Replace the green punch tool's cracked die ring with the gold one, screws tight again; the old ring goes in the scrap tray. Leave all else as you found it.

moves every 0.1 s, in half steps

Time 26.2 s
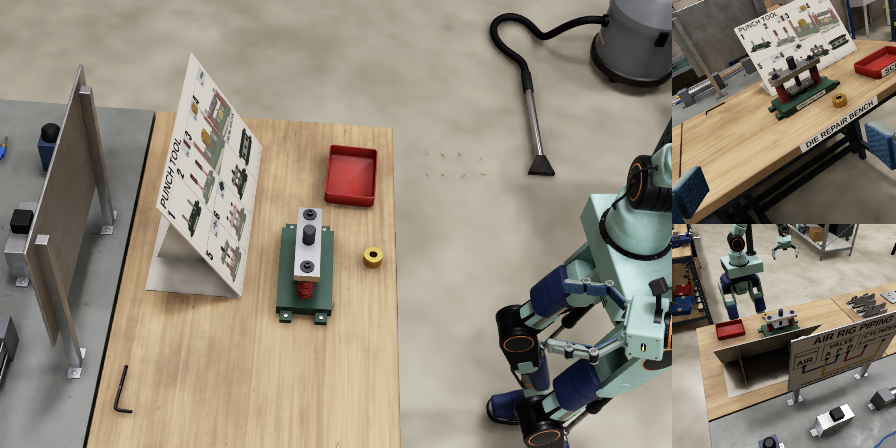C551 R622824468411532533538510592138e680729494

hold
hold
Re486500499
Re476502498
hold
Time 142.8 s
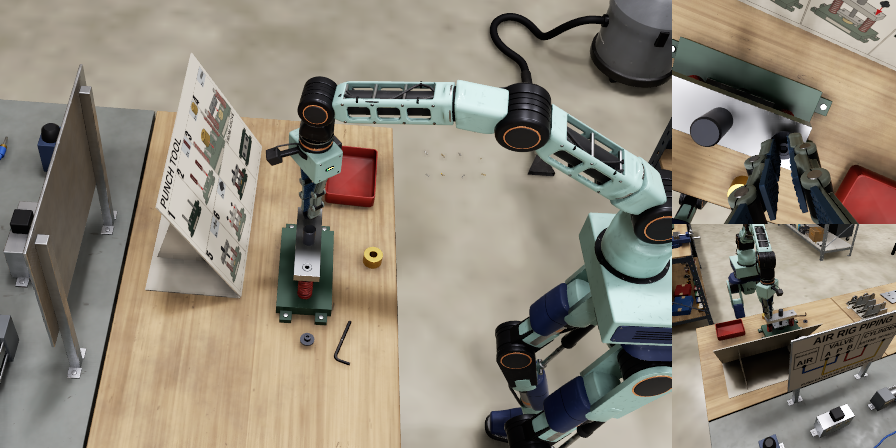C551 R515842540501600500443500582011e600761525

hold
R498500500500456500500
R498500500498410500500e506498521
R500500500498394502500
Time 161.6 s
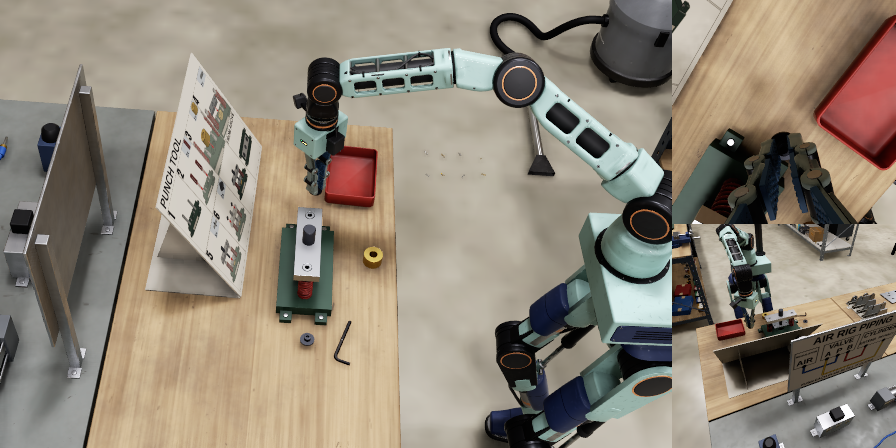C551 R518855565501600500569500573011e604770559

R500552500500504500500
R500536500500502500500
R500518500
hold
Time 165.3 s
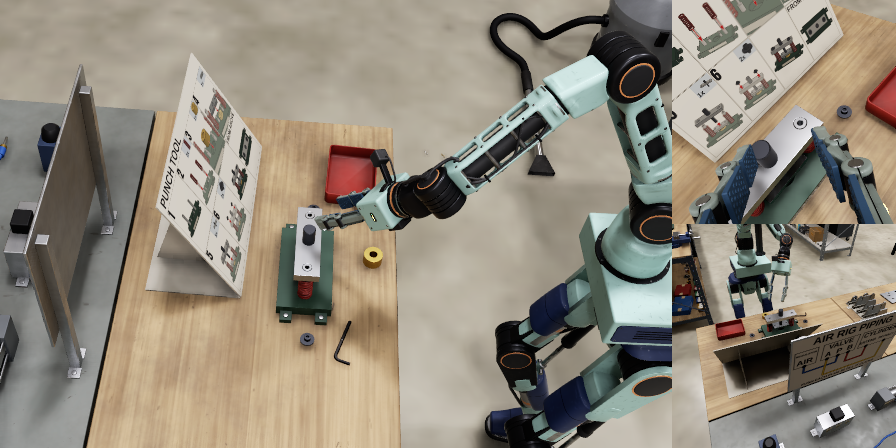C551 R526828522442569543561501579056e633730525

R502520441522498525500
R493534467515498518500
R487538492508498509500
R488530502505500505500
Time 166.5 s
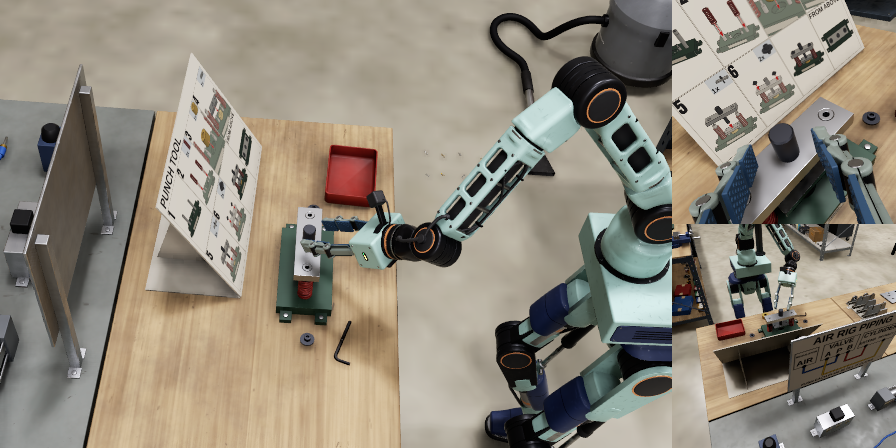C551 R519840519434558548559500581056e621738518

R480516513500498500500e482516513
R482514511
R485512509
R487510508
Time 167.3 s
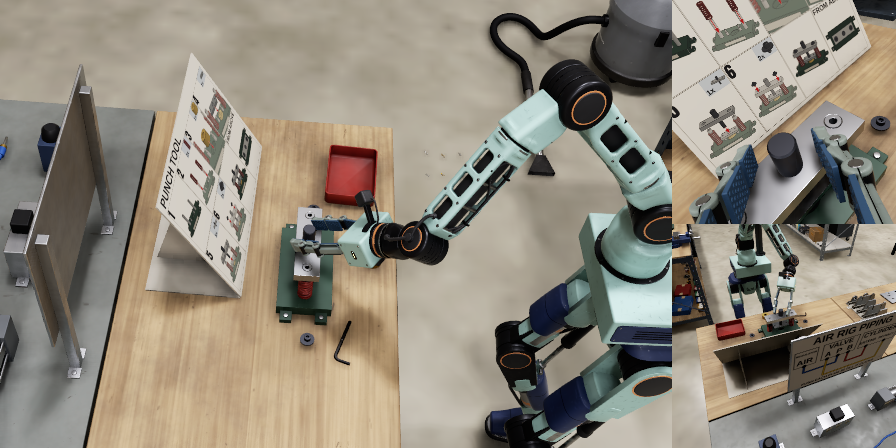C551 R515843522434558548559500581056e616742520

R500500500500500500460
R500500500500500500460
R500500500500500500460
R500500500500500500461
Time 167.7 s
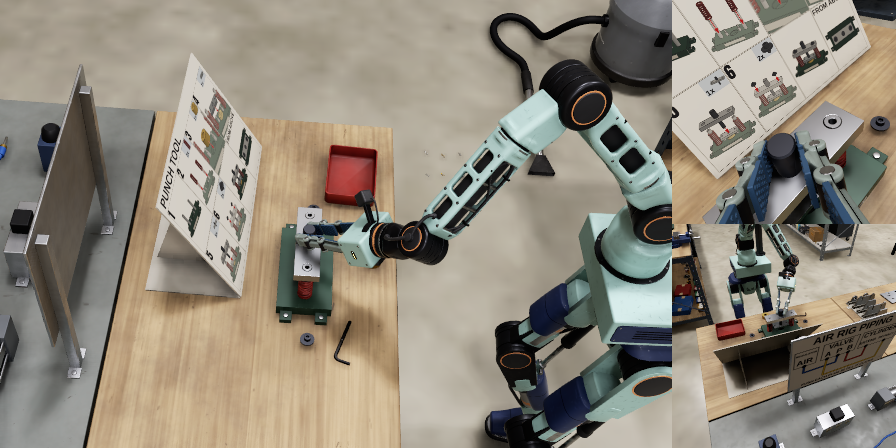C551 R515843522434558548559500581024e616742520

hold
hold
hold
R500492498
R500484498
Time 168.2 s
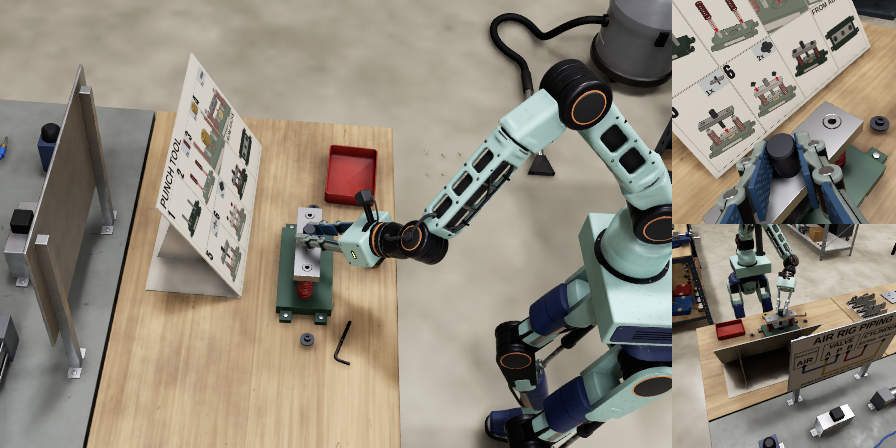C551 R515843522434558548559500581024e616742520

R500474498
R500466498
R500464498
R502464498
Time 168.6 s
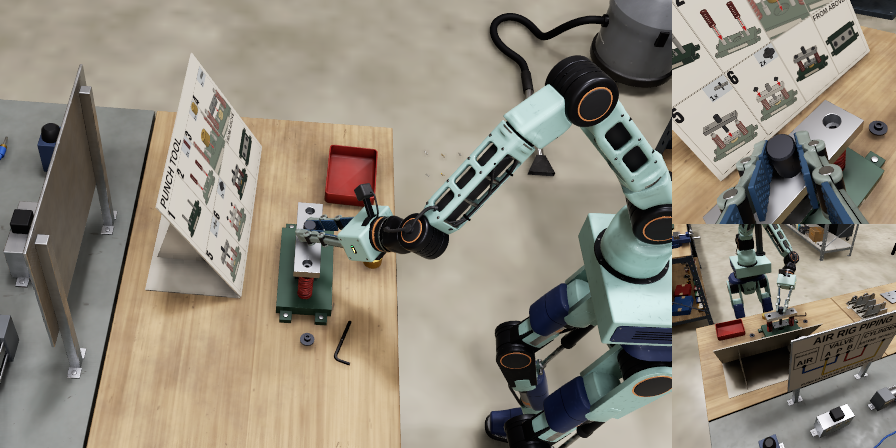C551 R515840522435559548559499581024e619740520

R502464498
R502468498
R504480499
R502488502
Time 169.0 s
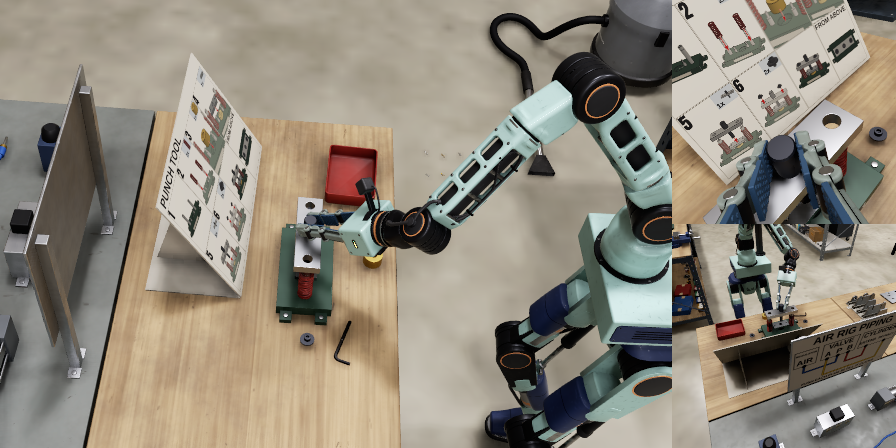C551 R515835522434558548559500581024e621738520

hold
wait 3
R504492499
R506492499
hold
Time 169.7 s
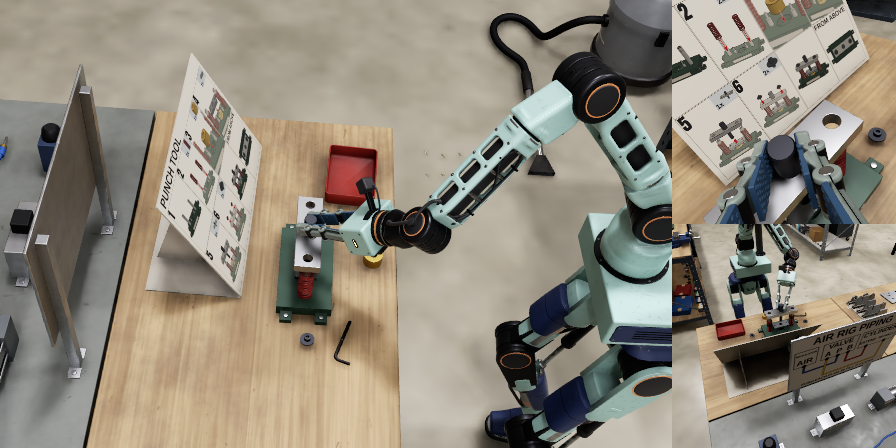C551 R515835522434558548559500581024e621738520

hold
hold
R511472490
R521450480500498502500
R531438469500496502500
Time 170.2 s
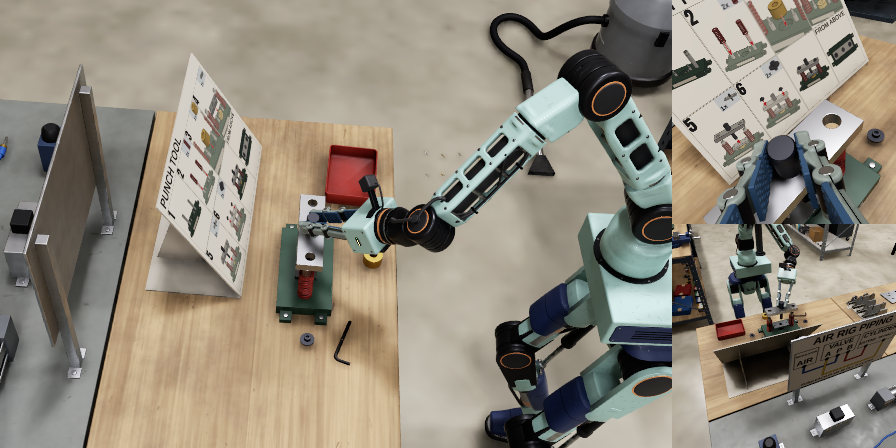C551 R517831520434558547558500581024e624735520

R540442461500494502500
R545456452500492500500
R549470443500490500500
R549484439502490500500
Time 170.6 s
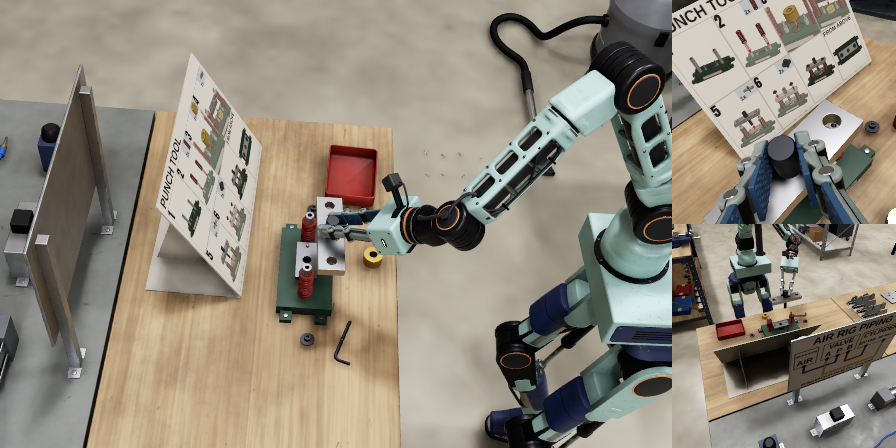C551 R525823512432559544554500584024e635729518

R544492432502490500500
R532498424500488500500
R519500416500486500500
R509506409500484498500
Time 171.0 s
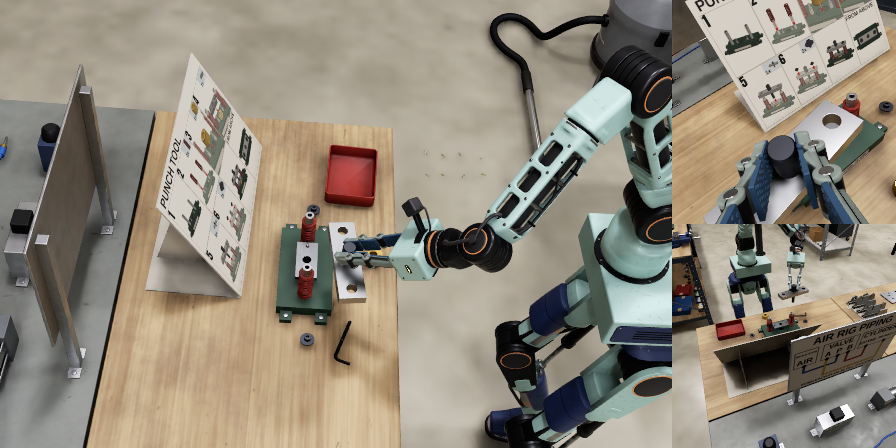C551 R532823494429559537546499589024e636729514

R503510406500482498500e473514484
R501510409500482500500
R502512411500484500500
R503512408500484500500
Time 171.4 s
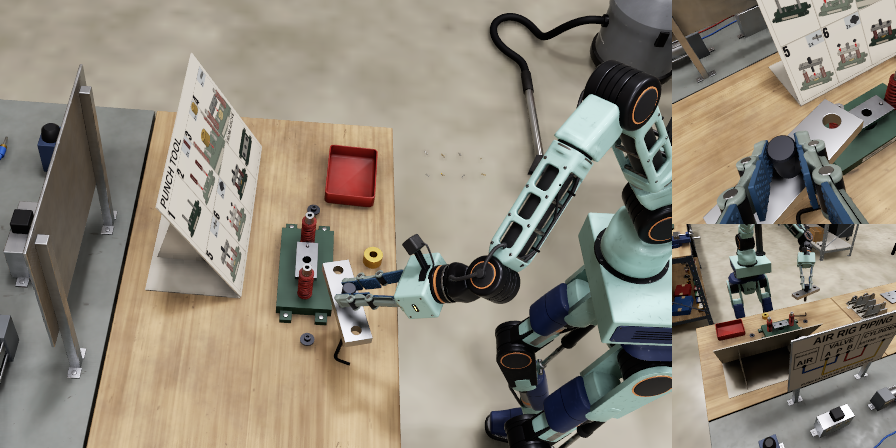C551 R532826474426561528534498594024e630733509

R504514410500484500500
R502514413498484502500
R502518415498486502500
R503530418500486500500
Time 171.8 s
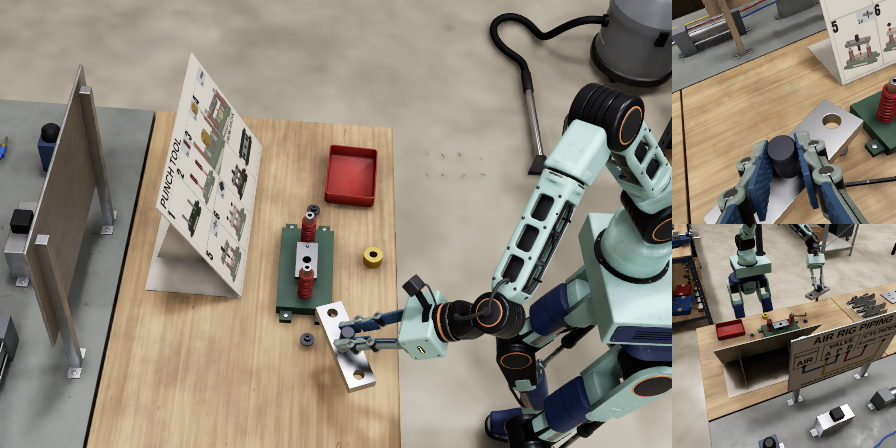C551 R531831455423561520524499597024e624738502

R503544431500488500500
R501554457500490502500
R501558484500492502500e471532484
R502546502
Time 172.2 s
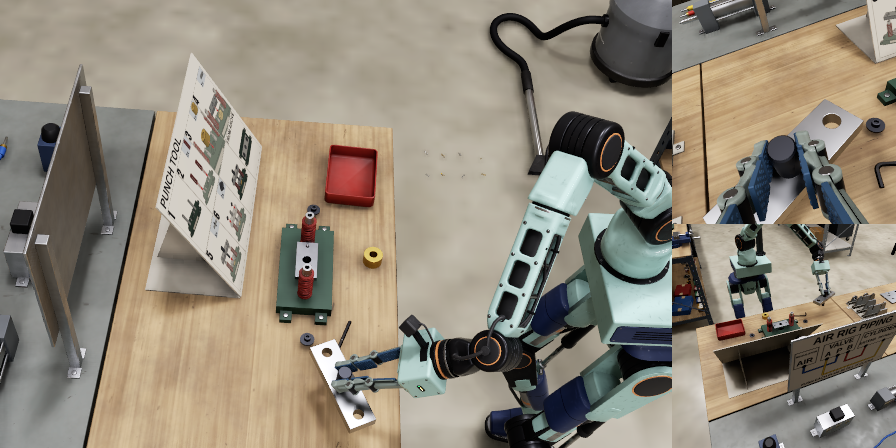C551 R531842444422560515517498599024e617746495

R505532505500496500500
R505510503
hold
hold
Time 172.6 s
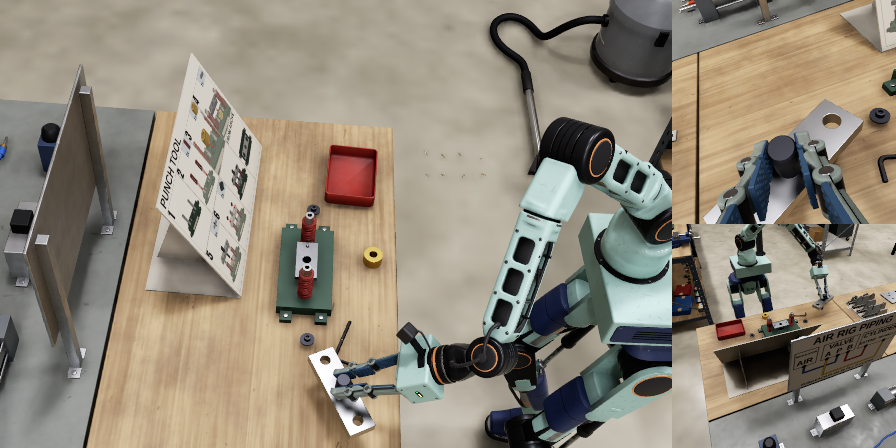C551 R531849445422561513514498599024e615748495

hold
R502508500500500498500
R500522498499500496500
R498524500497500496500
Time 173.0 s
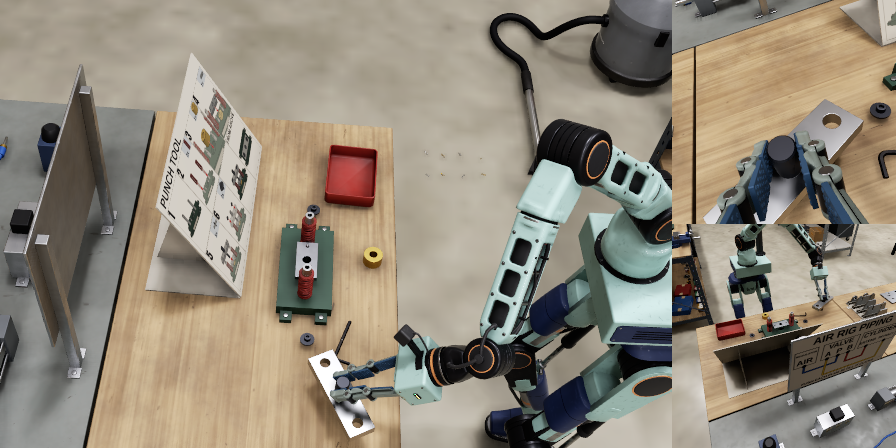C551 R531853444423563513515498599024e614750495

R500512500
R504500501
hold
hold
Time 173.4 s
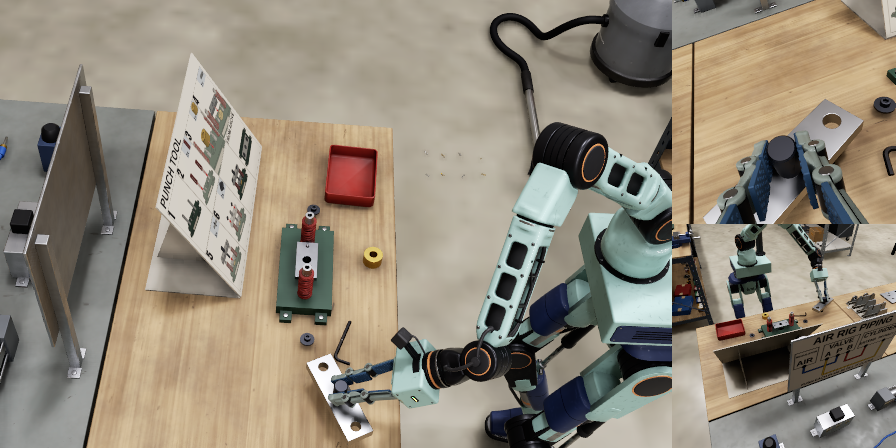C551 R531854444423563512514499599024e613751494

R502496502
R500500502502500498532
hold
hold
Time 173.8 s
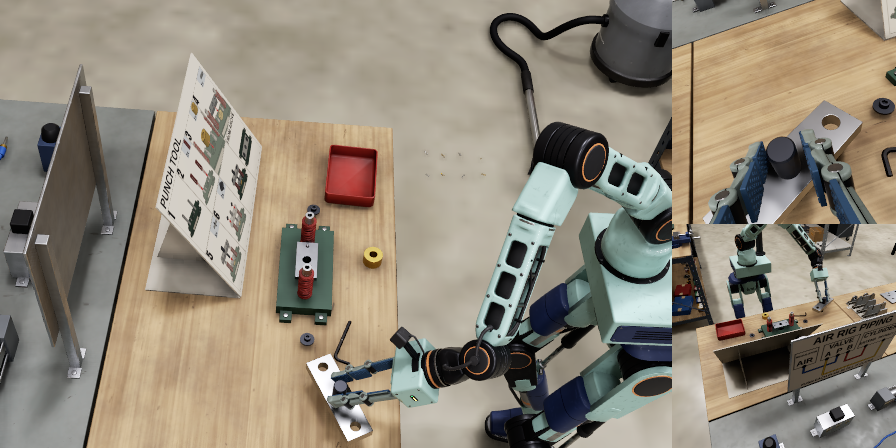C551 R530854444424563512514498599041e613751495

R502502500500500500500
R502502500
hold
hold
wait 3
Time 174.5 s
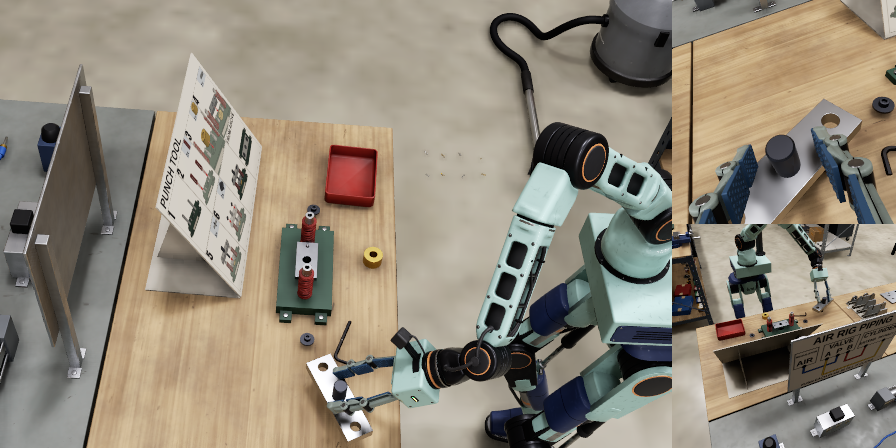C551 R531854444423563512514498599056e613751494

R500502500
R498502500
hold
hold
hold
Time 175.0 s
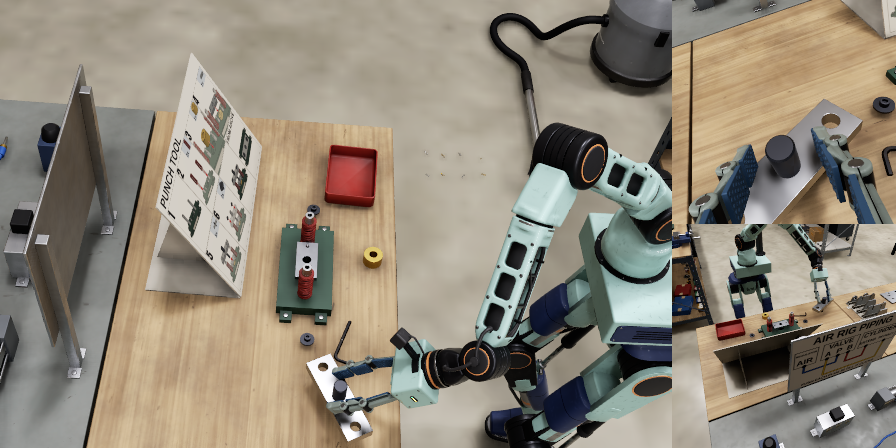C551 R530855444423563512514498599056e612751494

R516482497
R532462499500502500506
R538444512498504498500
R531444531495510495500
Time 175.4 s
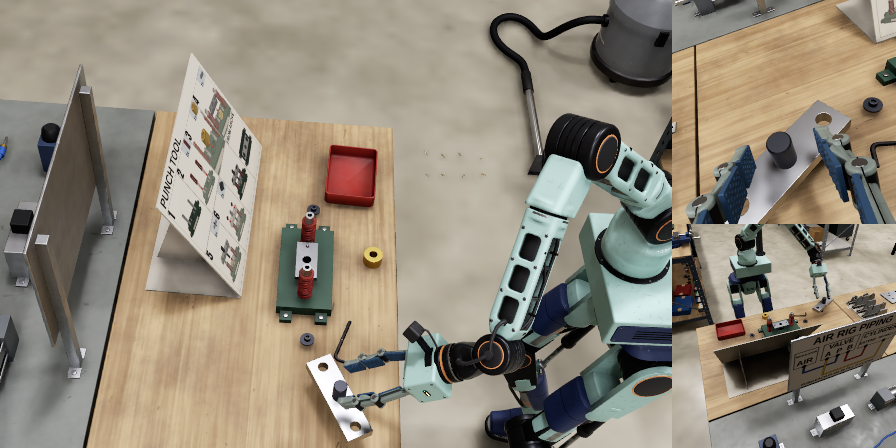C551 R536847445424564513516499599062e618745496

R504462564492524489500
R480484588489536484500
R466496599485542480500e485498547
R465496597483546481500e479506546
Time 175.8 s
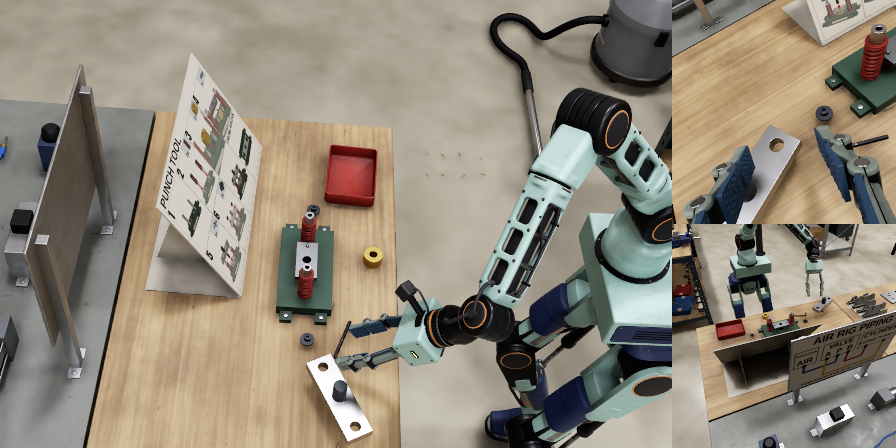C551 R534842462435572523538505592062e620741505

R469496594483548483500e478512538
R469496586483548484500e477514532
R470496586486550486500e474518529
R469496586486550488500e472522527
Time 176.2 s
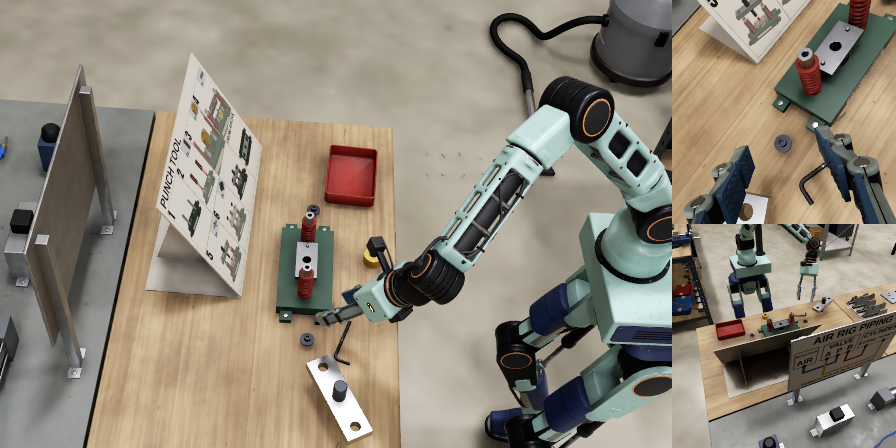C551 R527841482455583534569509571062e615743513

R470496588488550488500e470528527
R470494590488550490500
R468494592490550489500
R467496595492550491500
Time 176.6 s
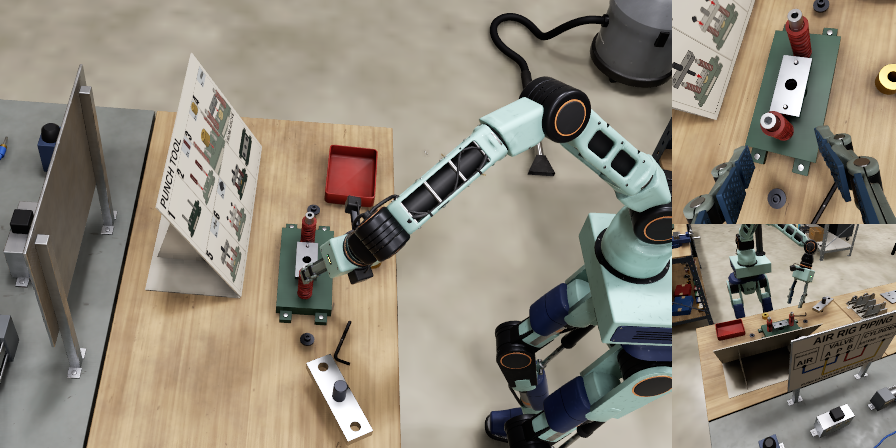C551 R521840502477589539592507539062e608750519

R465502595497546492500
R468510590499542492500
R476530567501536494500
R486548539501528496500
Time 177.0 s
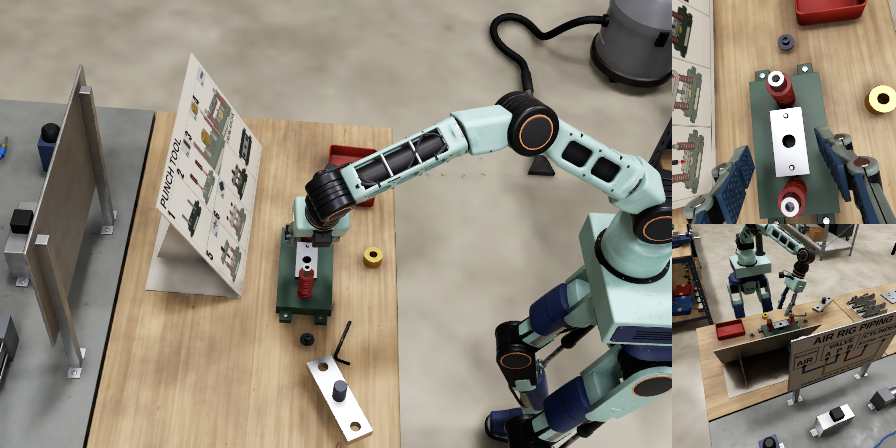C551 R515841519494591541599502511062e599762521

R494550513502518498500
R499538504502510500500
R500520500502504500500
hold
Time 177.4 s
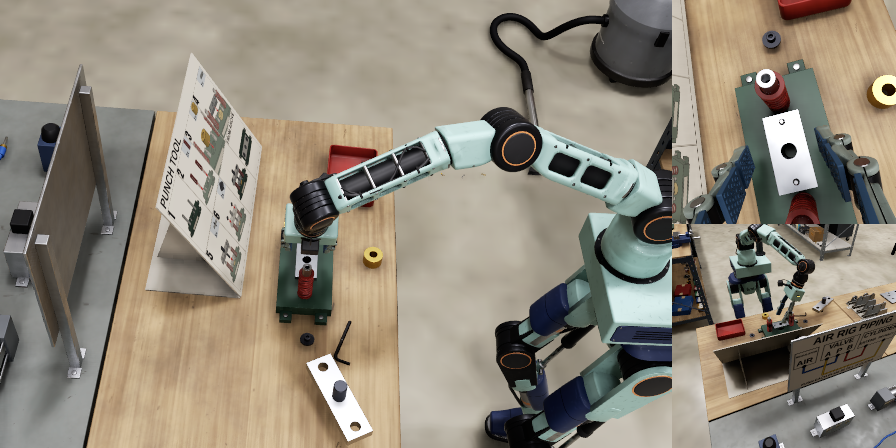C551 R514851522501591542600500498062e595769520

R500500498
hold
R500502500
R500518502
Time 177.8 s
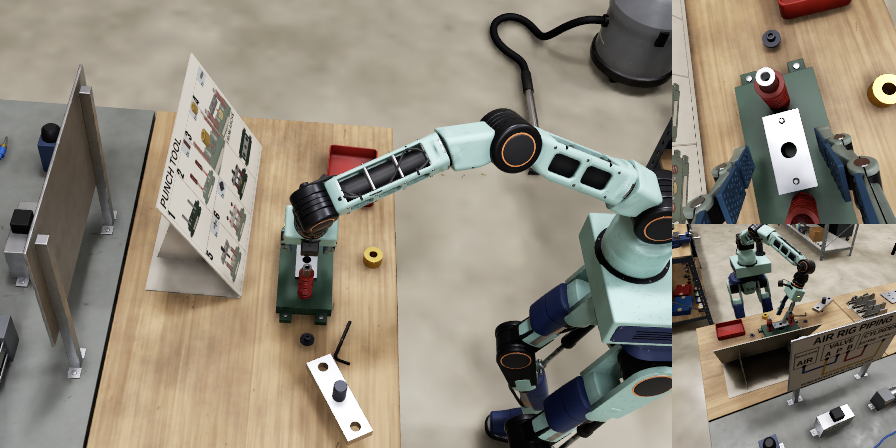C551 R514851522501591542600500498062e595770520

R501534504502502500500
R501538504
R498532502
R500526502
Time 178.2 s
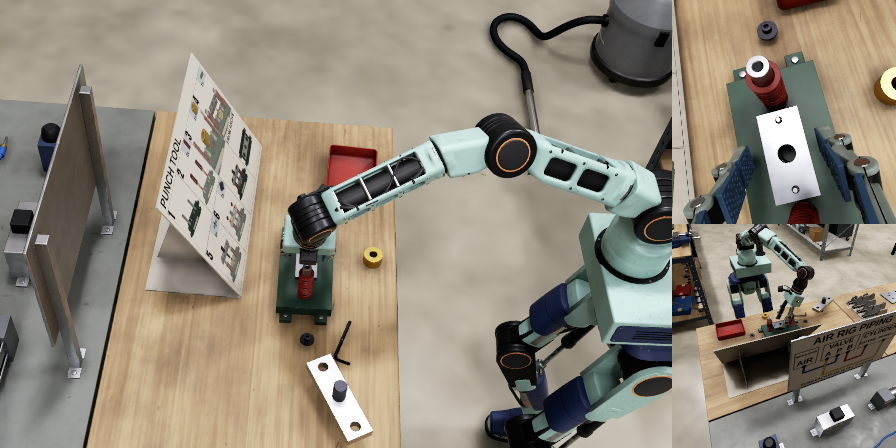C551 R514859523501590543600500497062e594772519

R500520500
R500510500
R500504500
hold
R500500500500500500460
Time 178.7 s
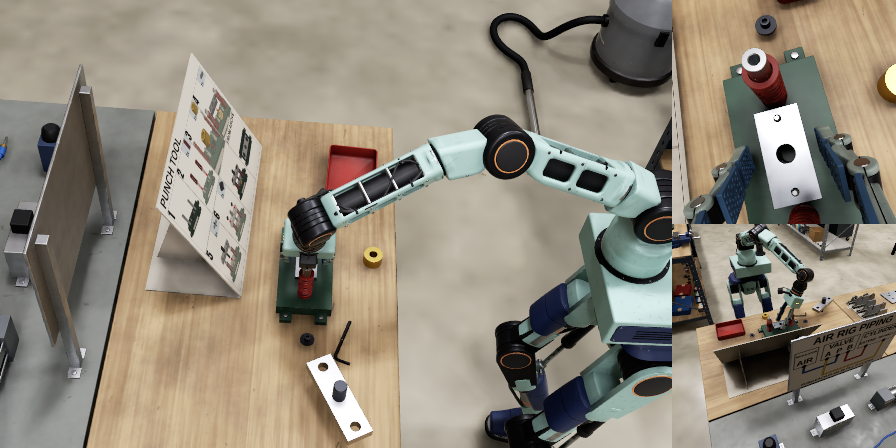C551 R514861523501590543600500497062e593773519

R500500500500500500460
R500500500500500500460
R500500500500500500460
R500500500500500500460
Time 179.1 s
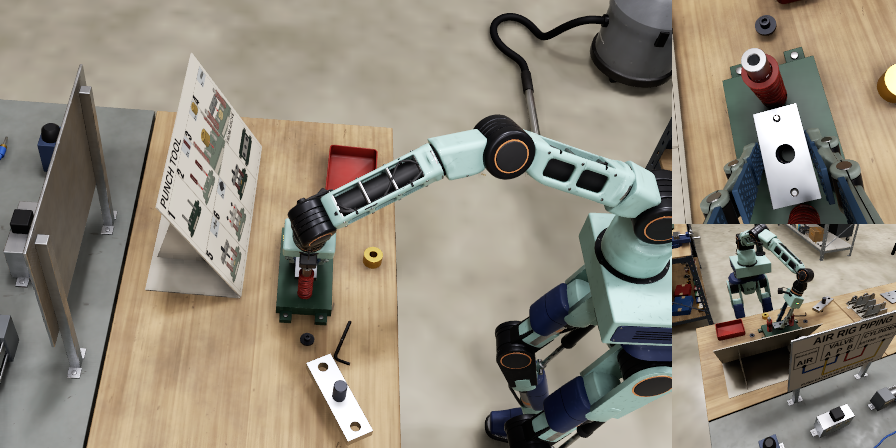C551 R514861523501590543600500497044e593773519

R500500500500500500490
R500500500500500500490
R500500500500500500490
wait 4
R500488500e501498508
R500474500
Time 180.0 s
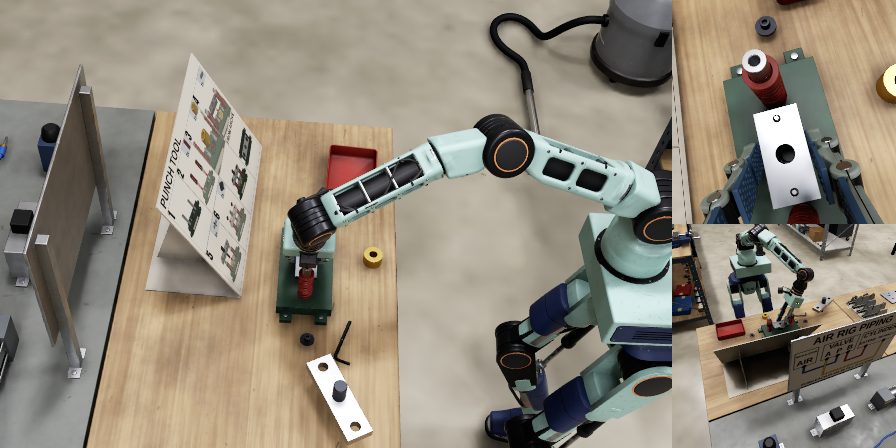C551 R514860523501590543600500497044e593773520

R502468502
R510470498
R532480499
R554492497
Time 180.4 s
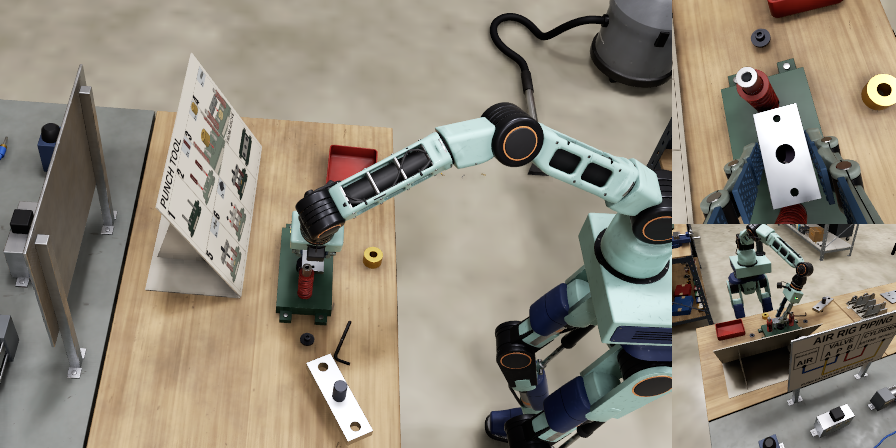C551 R518855523501590543600500498044e596768522

R574502492
R584510482
R582524468
R572534456
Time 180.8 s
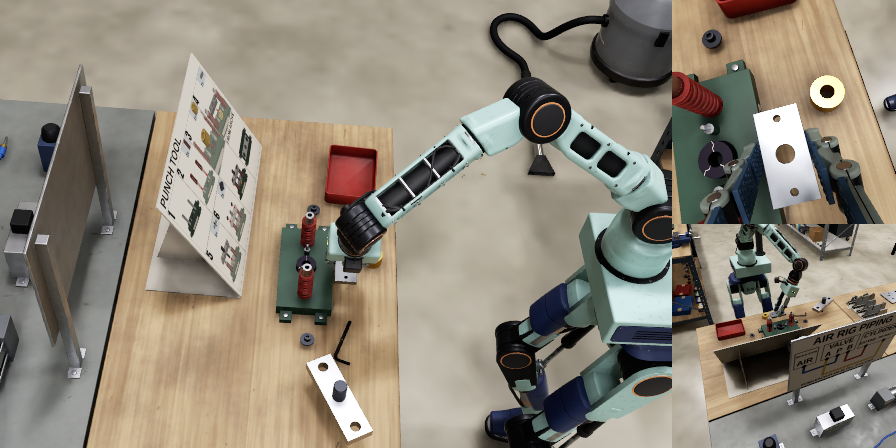C551 R536859517500590543600501498044e604755524

R559536454
R548530462
R536520472
R525514482e500500498
